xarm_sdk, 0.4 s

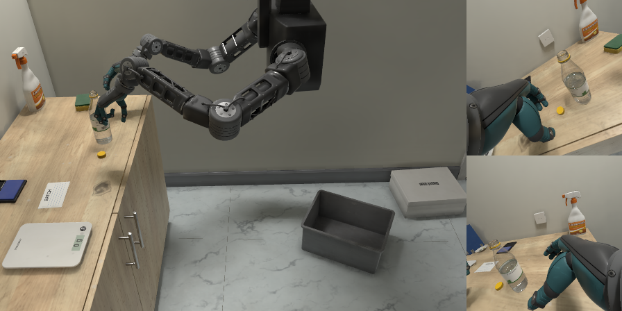R 675 -16 949, 16 75 -64, 98 -18 4, 90, tips 15 -6 124, 21 99 125, 4 99 125, -12 100 122. L 662 242 956, -1 0 -100, -100 -4 1, 45, tips 15 -17 124, 24 -77 125, 6 -77 125, -10 -41 66. Base. Camera 340 1612 1804, -5 -79 -61, -100 9 -3
right.set_servo_cartesian([675.2, -16.1, 948.6, 176.0, -50.2, 83.0])
right.set_gripper_position(798)
right.move_thumb(15.1, -5.9, 124.3)
right.move_index(21.0, 99.0, 125.1)
right.move_middle(4.0, 99.4, 125.3)
right.move_ring(-12.5, 99.7, 121.7)
left.set_servo_cartesian([662.3, 241.7, 956.3, 179.6, 0.1, -87.8])
left.set_gripper_position(400)
left.move_thumb(15.2, -16.6, 124.2)
left.move_index(23.7, -77.0, 125.5)
left.move_middle(6.0, -76.6, 125.1)
left.move_ring(-9.8, -40.7, 66.0)
base.move(0.0, 0.0, 0.0)

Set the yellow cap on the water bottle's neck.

right.set_servo_cartesian([706.1, 23.8, 926.6, 175.5, -67.7, 80.1])
right.move_thumb(15.1, -5.4, 124.2)
right.move_index(21.0, 98.7, 125.6)
right.move_middle(4.0, 99.7, 125.3)
right.move_ring(-12.5, 100.0, 121.7)
left.set_servo_cartesian([719.2, 234.9, 885.8, 179.8, -0.2, -86.8])
left.set_gripper_position(409)
left.move_thumb(15.3, -15.8, 124.2)
left.move_index(23.8, -77.3, 125.5)
left.move_middle(6.0, -76.9, 125.1)
left.move_ring(-9.8, -40.5, 65.3)
